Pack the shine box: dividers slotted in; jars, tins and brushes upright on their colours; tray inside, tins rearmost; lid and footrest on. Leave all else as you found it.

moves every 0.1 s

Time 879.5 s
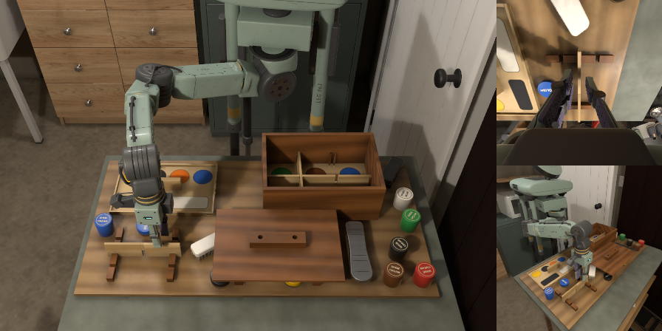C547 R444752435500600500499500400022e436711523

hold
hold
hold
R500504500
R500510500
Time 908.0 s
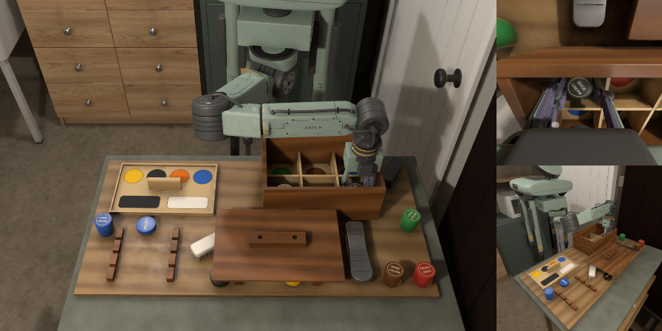C547 R566759476500600500400500500042e476706486

hold
hold
hold
R500501500500500500510
R500501500500500500507
hold
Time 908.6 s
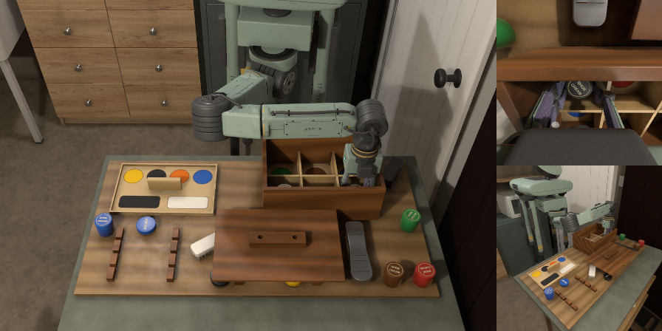C547 R566760476500600500400500500046e476706486

hold
hold
hold
R500492500
R500481500
R500466500
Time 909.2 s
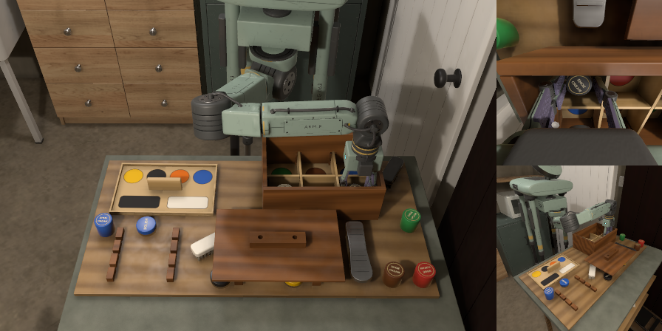C547 R566756476500600500400500500049e476705486

R500455500
R501454500e507477507
R505459498
R516471491
R529483483500500500515
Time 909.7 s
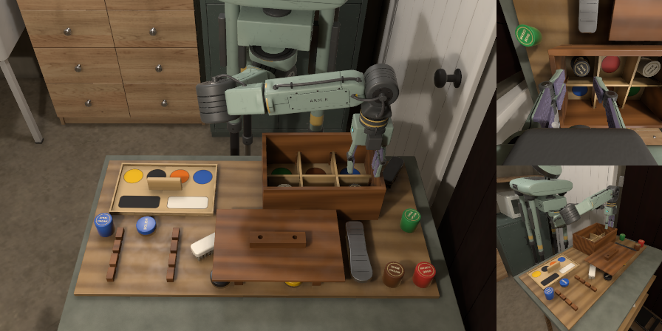C547 R568734474500600500400500500049e482695488

R541494477
R546499474e549497488
R546505474e548500490
R543512475e544505491
R534527480
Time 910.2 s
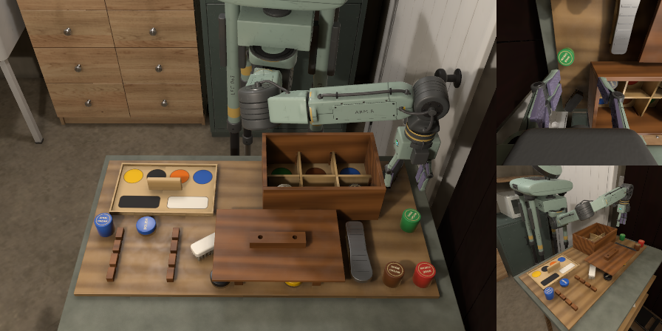C547 R591735461500600501400500500064e506695482

R524540486
R512542492
R504536497
R501523499e497508497
R500511500
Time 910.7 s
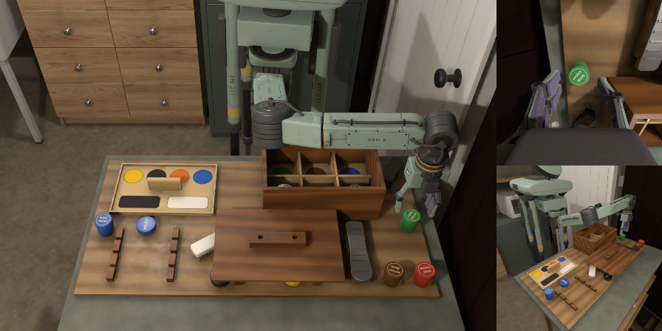C547 R598753457500600500400500500064e511704478

R499503500
hold
R500501500
hold
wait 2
R501504500
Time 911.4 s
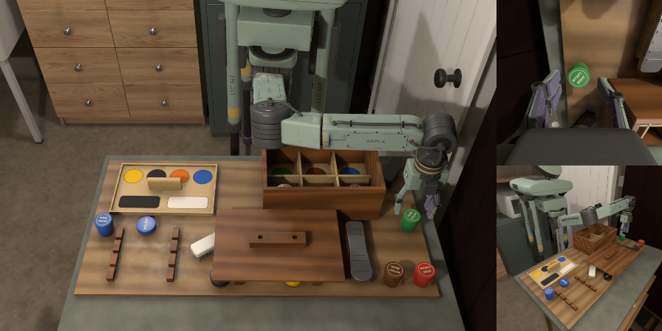C547 R598754457500600500400500500064e510704478

R501509500
R501515500
R500518500500500500460
R500516501500500500460
R500510500500500500460
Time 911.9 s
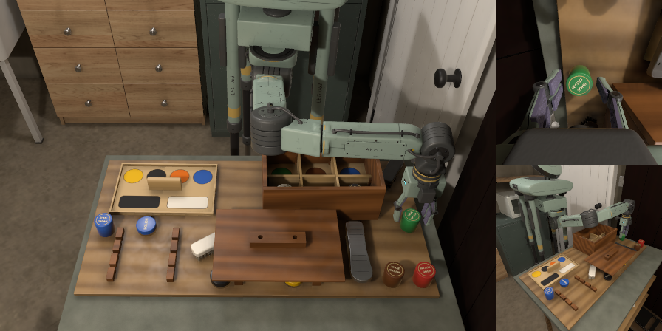C547 R598761457500600500400500500057e510708477

R500504500500500500460
R500501500500500500460
R500500500500500500490
R500500500500500500490
R500500500500500500490
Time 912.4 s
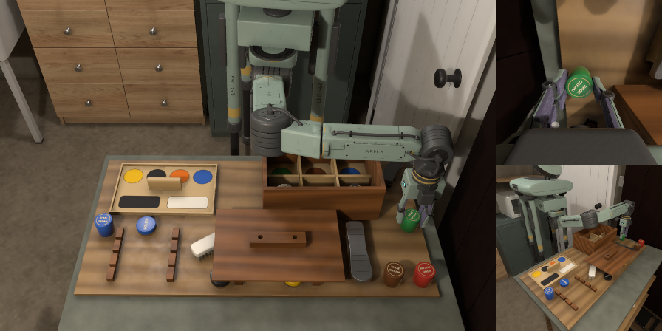C547 R598762457500600500400500500042e510708477

hold
hold
hold
R500492500
R500483500e502489503
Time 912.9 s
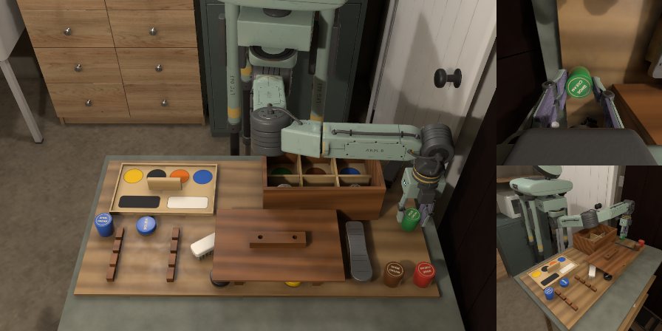C547 R598760457500600500400500500042e510708477

R500467501e503482506
R499454501e504478508
R494447503e501477509
R488449506e496477510
R478455512e485478511
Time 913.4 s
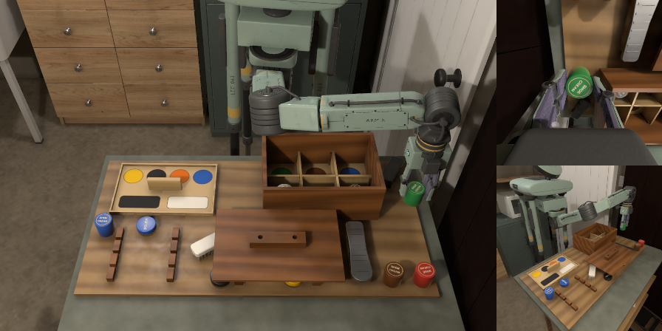C547 R594735459500600500400500500042e510697481

R468462517e473481511
R459476521e462488511
R454489524e454494512
R451497526e451499513
R451500526e452503514
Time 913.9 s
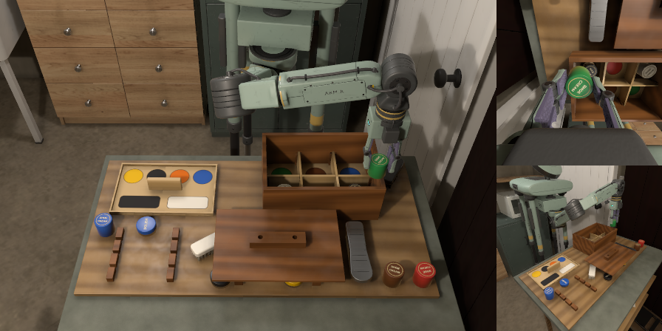C547 R572726472501600499400501500042e489691488

R451503526e452506517
R450504526e452509519
R450505526e454511521
R450506526e454514523
R451508526e456517525
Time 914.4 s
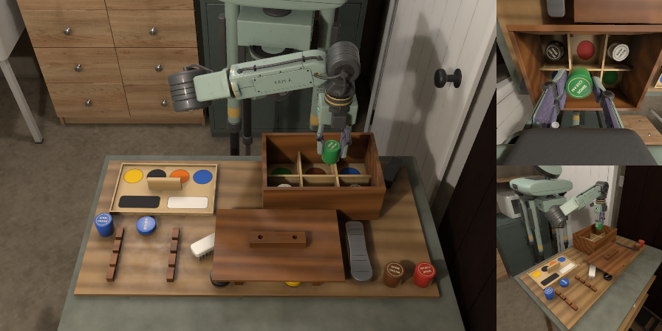C547 R545728486501600499400501500042e463696499

R451510526e457520528
R451515525e456516538
R455519523e458510546
R463525520e464505548
R474527514e475507537
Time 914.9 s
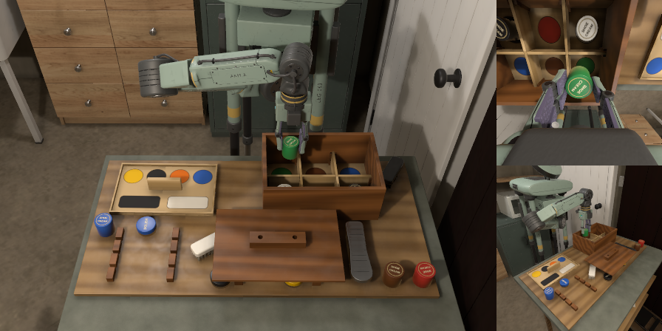C547 R523739498500600500400500500042e441703520

R485525508e485509521
R495517503
R499509500
hold
hold
hold
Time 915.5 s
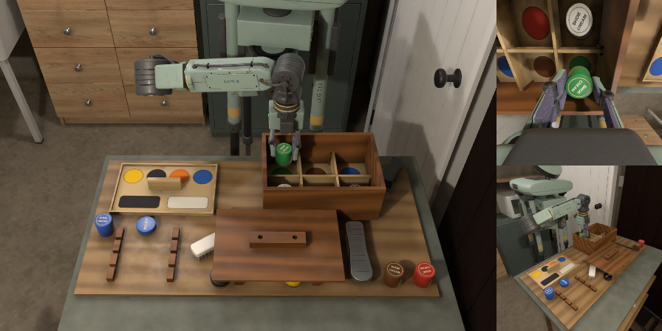C547 R520745499500600500400500500042e437706525

R501505500
R501512501500499500500
R500519501
R499524500
R499525500
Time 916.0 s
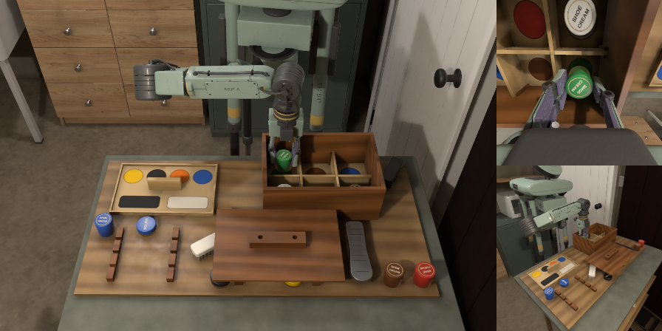C547 R520753499500600500400500499042e436710525

R500520500
R500513500
R500508500
hold
hold
